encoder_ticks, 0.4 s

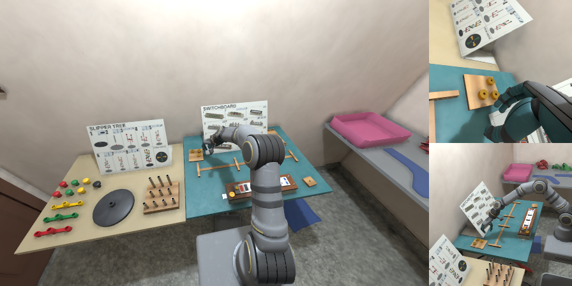R joints 9 39 14 90 29 24 -58, 593 82 74, -1 0 -100, 83 56 -1, 31, tips 12 17 104, 20 61 105, 6 61 105. Torso joints 519. Base. Head -10 44. Camera 21 144 695, 71 -12 -69, -17 -98 0
2150,2489,2204,3067,2377,2326,1390,31,12,17,104,20,61,105,6,61,105,519,0,0,2048,1935,2548

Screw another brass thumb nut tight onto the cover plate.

1975,2707,2127,2706,2300,2434,1526,31,12,17,104,20,61,105,6,61,105,519,0,0,2048,1935,2548
